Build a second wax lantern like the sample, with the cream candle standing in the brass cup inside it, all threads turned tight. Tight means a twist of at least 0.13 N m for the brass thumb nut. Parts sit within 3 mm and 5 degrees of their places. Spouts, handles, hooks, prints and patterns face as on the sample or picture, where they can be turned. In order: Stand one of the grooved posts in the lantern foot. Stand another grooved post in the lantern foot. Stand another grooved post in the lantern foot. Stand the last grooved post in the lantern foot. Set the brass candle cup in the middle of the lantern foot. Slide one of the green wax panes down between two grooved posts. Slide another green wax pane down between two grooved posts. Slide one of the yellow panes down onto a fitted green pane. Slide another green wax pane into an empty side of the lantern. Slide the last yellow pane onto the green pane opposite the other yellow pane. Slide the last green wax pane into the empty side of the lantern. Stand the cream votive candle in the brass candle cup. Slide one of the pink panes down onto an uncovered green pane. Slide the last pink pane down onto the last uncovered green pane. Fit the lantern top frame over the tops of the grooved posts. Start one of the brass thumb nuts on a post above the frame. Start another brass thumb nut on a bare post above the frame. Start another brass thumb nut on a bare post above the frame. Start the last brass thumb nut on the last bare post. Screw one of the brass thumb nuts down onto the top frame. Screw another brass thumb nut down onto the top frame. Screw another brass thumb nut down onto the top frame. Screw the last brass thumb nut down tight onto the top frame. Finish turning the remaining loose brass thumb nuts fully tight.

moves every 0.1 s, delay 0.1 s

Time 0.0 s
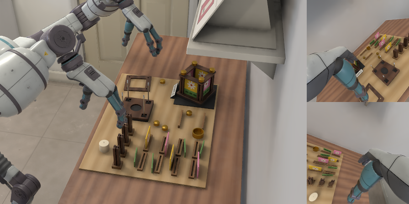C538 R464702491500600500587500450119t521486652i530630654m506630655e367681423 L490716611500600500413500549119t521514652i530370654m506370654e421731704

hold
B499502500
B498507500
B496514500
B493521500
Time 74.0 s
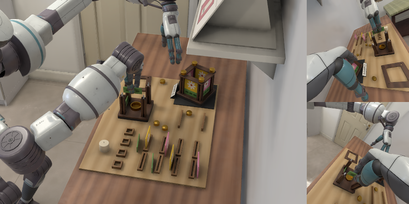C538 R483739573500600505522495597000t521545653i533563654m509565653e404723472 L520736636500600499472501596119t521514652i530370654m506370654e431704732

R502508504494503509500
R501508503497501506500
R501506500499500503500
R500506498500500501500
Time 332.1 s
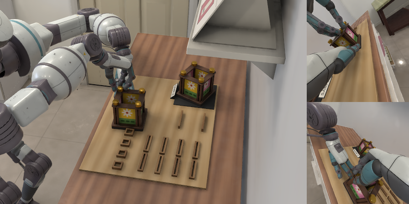C538 R470743582502600503592498538015t519536656i534565655m511578659e394697467 L477778614519598497480506598037t576373592i538323619m506310625e420755741

R502505498499512501500t506540486i497487495m497477489
R502505497500512501500t507542485i496487495m497475489
R503504497500513501500e502490507
R503504497500513501500e502487509
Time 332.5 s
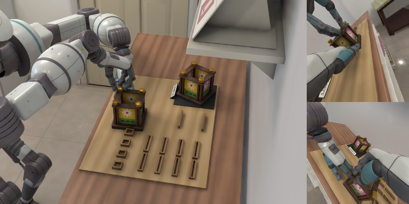C538 R470743582502600502597498523013t517538656i534562654m511579658e395694470 L477778614519598497480506598037t576373592i538323619m506310625e420754741

R503504497499513501500i497489495 Lm503508508
R503504496499512501500
R503504495500512501500
R502504495500511501500 Lm503508509
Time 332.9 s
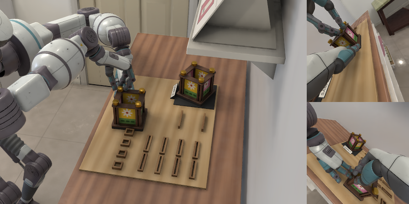C538 R470743583502600502600498506012t515538656i533561654m511579658e396689474 L477778614519598498480506598037t576373592i538322619m506310625e420754741

R502504495499509501500
R502504495499506501500
Li501506507
hold
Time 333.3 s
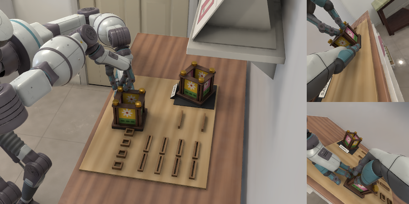C538 R470743583503600501600497495012t515538655i532560653m512580658e397687476 L477778614519598497480506598037t576373592i538322619m506310625e420754741

Rt509541485
Rm496474489
Rt508530490i499499499m496481491 Lm503509509
Rt506511496i501514502m497493495
Rt505497498i501518502m498501496
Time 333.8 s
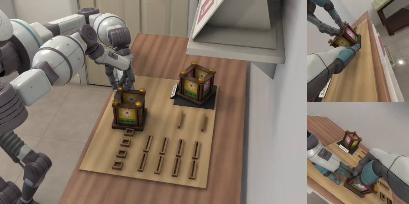C538 R470743583503600501600497495011t516539655i532560653m511581658e397687476 L477778614519598497480506598037t576373592i538322619m506310625e420754741

Rt505495499i502521503m498501497
R504502494i502520504m499500498
Ri501513502 Lm503509509
Li502506506m503508509
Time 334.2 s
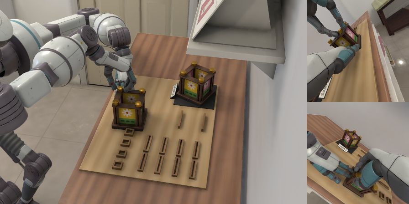C538 R470744581502600501600498493027t521535654i534581655m509582655e397687476 L478778614519598497481507598035t573372592i537323620m506311626e420754741

Lm503508509
hold
Lm503508508
Li502505505
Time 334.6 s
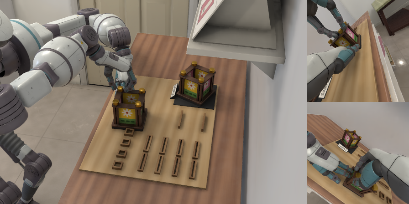C538 R470744581502600501600498493028t521534654i534583655m509583655e397687476 L478778614519598497481507598035t573372592i538323620m506311626e419755741

hold
Lm503507508
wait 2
Lm503507507
Lm503506507
Lm503507507
Li501505506
R501500500
R501494500
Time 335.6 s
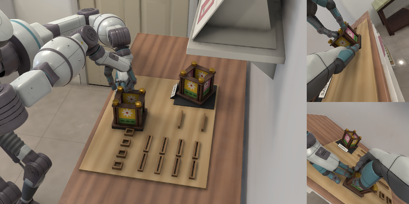C538 R470744581502600501600498493028t521534654i534583655m509583655e397687476 L478778614519598497480507598035t573372592i538323619m506310626e419755741

R501487500
R501483500
R501484500e496490502
R501490499
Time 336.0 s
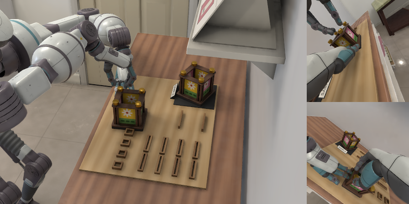C538 R470738582502600501600498493028t521534654i534583655m509583655e396685476 L478778614519598497481507598035t573372592i538323619m506310626e419755741

hold
hold
hold
R512499498500485501500
R523497496500471501500 Lm502507507
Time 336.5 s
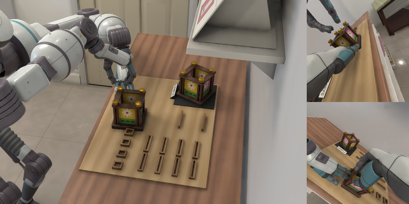C538 R470737581502600501600498493028t521534654i534583655m509583655e395683477 L478778614519598497481507598035t573372592i538323619m506310626e419755741

R528498493501465500500e501533482
R528497494502463500500e504534487
R528497495502462500500e510538494 Lm502507508
R527498495501463499500e515540501 Lm503507508
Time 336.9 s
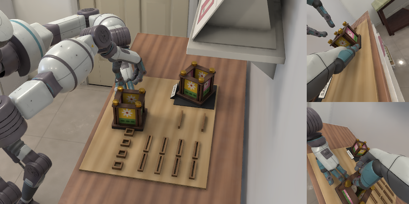C538 R480735580500600501592499540028t521534654i534583655m509583655e396696471 L477778614519598497481507598035t573372592i537323620m506311626e419755741

R525502495501463499500e521546509 Li502505505m503507508
R518509497501462500500
R512515498501467501500
R506510500501481500500
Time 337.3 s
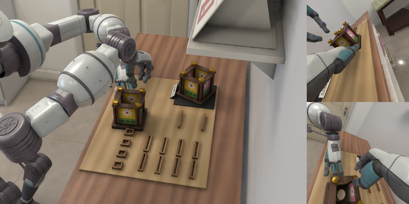C538 R489736578499600502556498583028t521534654i534583655m509583655e404714474 L477778614519598497481507598035t573372592i537323619m506310626e420756741

hold
R500500500500499500500
hold
hold
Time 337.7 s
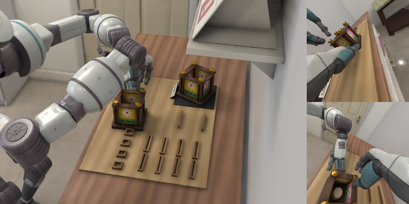C538 R490738578499600503541497591028t521534654i534583655m509583655e407719477 L477778614519598497481507598035t573372592i538323619m506310626e420756741

R501507499
R501512499499500500500
R501514499
R501512500t500505500i500497500m500498500e499502499
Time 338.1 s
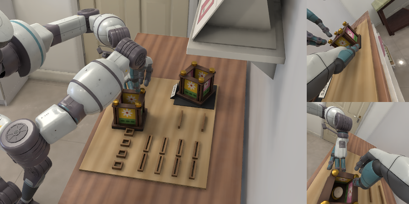C538 R491741578499600503541498591028t521534654i534583655m509583655e407721476 L477778614519598497481507598035t573372592i538323619m506310626e420755741

R500510501t500508500i500494500m500494500 Lm502507507
R499505501i500494500
R499504500t500502500i500494500m500494500 Li501505506
Rt500500499i500494499m500498499
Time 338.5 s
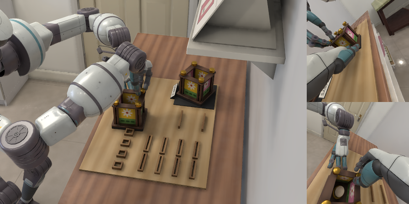C538 R490744578499600502541498591019t521539654i534578655m509579655e407722476 L477778614519598497481506598036t574373592i538323619m506311626e419754741

Ri500494500m500499499
Ri500495500
Ri500495500
R501502500501501500500i500494500
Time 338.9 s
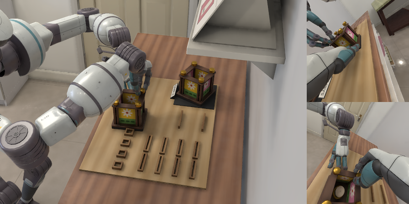C538 R490744578499600502541498591016t521538653i534571655m509578655e407722476 L477778614519598497481507598036t574373592i538322619m506310625e419754741

R502502500501503500500t501505499i499497499m500497499
R502502500500505500500t502517496i498493497m499491497 Lm503507508
R502502500500508500500t503528491i497489495m499485494
R502501500500510500500t503528490i498489495m499486494
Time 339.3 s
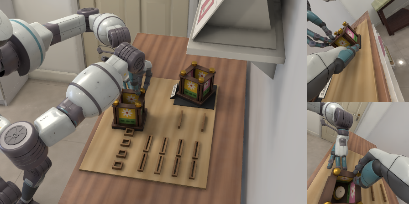C538 R490744578499600503545498589010t522541653i533565654m509577654e406721475 L477778614519598497481506598036t574372592i537323619m506310626e419754741

R503501500500511500500t501523492i498493497
R504501500500511500500t499522491i499496498m499486494 Li502505505
R505502499500511500500t500520491i499496498
R505501498501511500500t500521491i499493497m500486494e496491496
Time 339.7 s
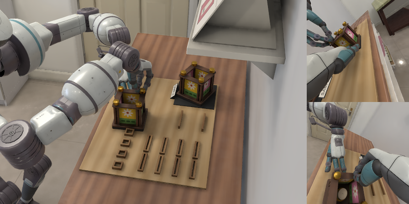C538 R490745579500600502558498582000t525549651i532560652m508575654e405719473 L477778614519598497480506598036t573372592i537322619m506310626e419754741

R505501497500511500500m500487495e495488496
R504500496500512500500
R504501496500512500500i497488495m499487495 Li503506506m504508508
R504501495500511500500t498516493
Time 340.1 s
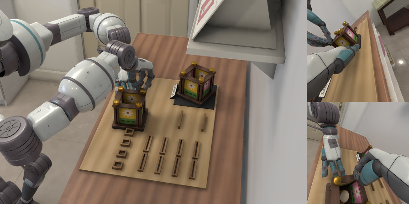C538 R490744580500600502570499572000t527555649i534564653m509573654e403714472 L478778614519598498480506598036t573372592i537322619m506310625e420754741

R504501495500511500500i496487495m499487494 Li503507507m504509509
R504501495500511499500
R504501494500510499500t499510496m499486494 Li504507508m505509510
R504501493500508500500i496486494m499486494 Li504508508m505510510
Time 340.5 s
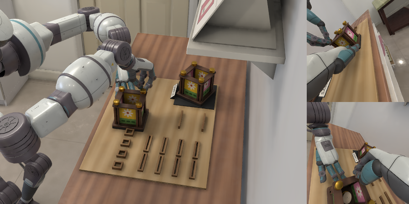C538 R490744580500600503580499560000t525561647i534564654m509574654e403711472 L478778614519598498479506598036t573372592i536322618m506309624e420753741

hold
Rm499485493 Li505508508m505510511
Ri493485494 Li505509509m505510511
Li506507508
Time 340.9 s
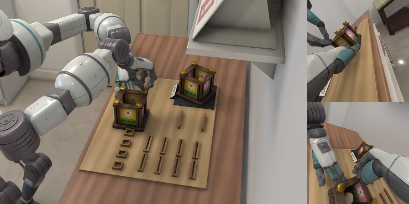C538 R490744581500600503584498555000t520562646i537566655m508577655e402710473 L478778614518598498479506598037t575373592i536323619m506310625e420753741

Rt502486507i497498500m501496500
Rt502489507i498497499m501494500 Li505508509
R503502490t502489506 Li506508509m505511511
R501503495t499491503i498493498m500494497
